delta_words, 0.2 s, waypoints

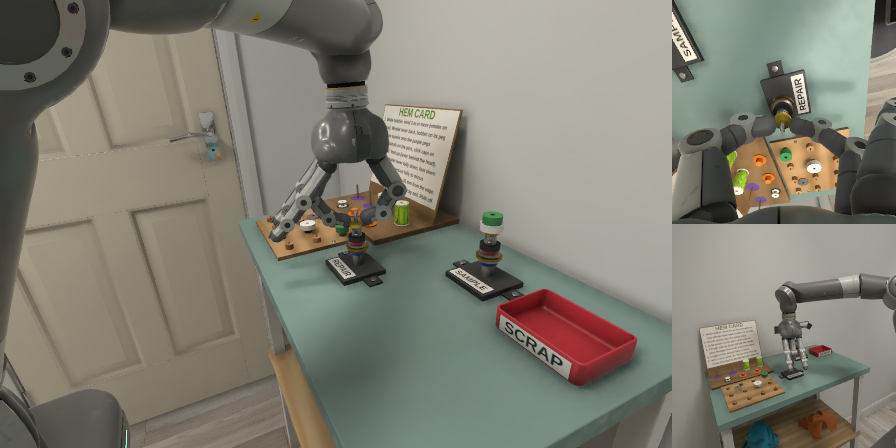R 14 218 527, 0 100 0, -99 0 -10, 14, tips 0 -21 158, 30 121 160, 0 16 160, -30 121 160. Base. Camera 300, -3 38 92, 100 8 0

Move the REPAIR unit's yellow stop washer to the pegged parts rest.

R right 0 close 14t500502498i500499501m500496498r500499501 B500500500
